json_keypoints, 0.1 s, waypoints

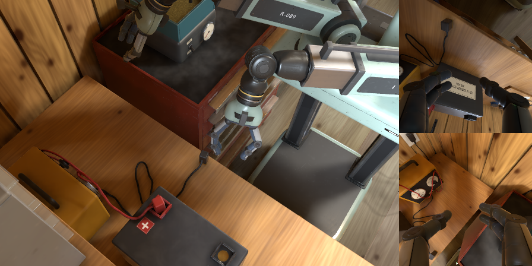R 456 -541 321, 40 -40 -82, -71 -70 0, 50, tips 0 -34 145, 12 33 147, -12 33 147. L 477 -194 183, 48 9 -87, -38 91 -12, 50, tips 0 34 145, 12 -33 146, -12 -33 146. Camera 882 12 1030, -40 -31 -86, -60 80 0
{"right": {"points": [407.4, -492.4, 419.4, 481.0, -516.4, 321.1, 431.0, -565.6, 320.8], "thumb": [0.0, -33.9, 145.4], "index": [11.5, 33.2, 147.0], "middle": [-11.5, 33.3, 147.0]}, "left": {"points": [419.3, -204.3, 287.5, 464.0, -161.8, 178.8, 490.8, -225.7, 187.3], "thumb": [0.0, 34.0, 145.2], "index": [11.5, -33.0, 146.2], "middle": [-11.5, -33.0, 146.2]}}

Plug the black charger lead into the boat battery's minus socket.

{"right": {"points": [386.5, -520.3, 423.2, 459.8, -544.9, 324.9, 409.8, -594.1, 325.0], "thumb": [0.0, -34.5, 146.1], "index": [11.5, 33.3, 147.0], "middle": [-11.5, 33.4, 146.9]}, "left": {"points": [386.4, -294.5, 217.8, 434.3, -248.3, 112.1, 452.7, -315.5, 114.0], "thumb": [0.0, 33.7, 145.3], "index": [11.5, -33.3, 146.3], "middle": [-11.5, -33.3, 146.3]}}
